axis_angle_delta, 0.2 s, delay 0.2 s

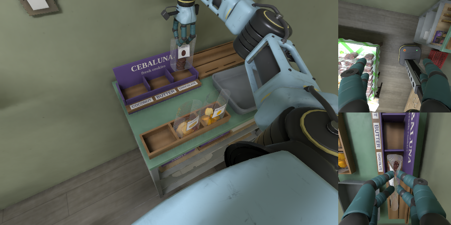R 571 -447 1070, 0 0 -100, 99 -15 0, 0, tips 18 -7 133, 19 9 134, -19 8 133, -19 -8 131. L 329 319 1221, 0 0 -100, 0 -100 0, 112, tips 19 66 131, 19 -66 131, -19 -66 131, -19 66 131. Base. Head -36 54. Camera 112 -43 1421, 47 -34 -82, -59 -81 0

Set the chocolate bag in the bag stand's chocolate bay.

right position: -0.2 0.1 -3.8; rotation: 0.00 0.12 -0.99 0.5; thumb: 0.1 1.3 -0.6; index: 0.0 -2.1 -1.0; middle: 0.0 -2.0 -1.0; ring: 0.0 1.5 -0.7
left position: 0.0 0.0 0.0; rotation: -0.11 -0.99 -0.02 0.1
base: 0.0 0.0 0.0
